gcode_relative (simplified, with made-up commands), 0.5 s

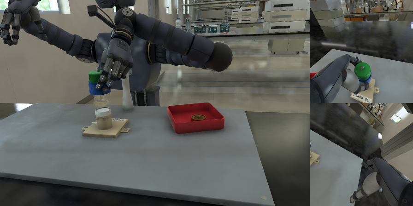R 517 -71 262, 0 0 -100, 100 0 0, 96, tips 15 -12 123, 21 106 124, 4 106 125, -13 107 122, -28 104 102. L 556 205 142, 38 -38 -85, -71 -70 0, 49, tips 15 -16 124, 24 -80 125, 6 -80 125, -10 -43 56, -22 -42 51. Camera 1058 588 301, -86 -38 -35, -39 92 -6

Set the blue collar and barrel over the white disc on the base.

T1 G91 G1 X0.0 Y-0.1 Z0.0
T2 G91 G1 X-1.7 Y0.7 Z-3.0 A0.0 B0.0 C0.0 S33.7
T2 M100 (thumb) 0.9 -2.5 -1.1
T2 M100 (middle) 0.0 1.3 -0.8
